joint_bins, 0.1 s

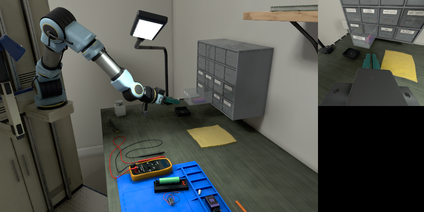R joints 112 41 36 114 96 35 -146, 411 -701 147, 83 -38 -40, -45 -89 -10, 5. Torso joints 586. Camera -513 -1164 541, 79 48 -37, 50 -86 -4

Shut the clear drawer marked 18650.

127 128 128 128 130 127 126 24 128
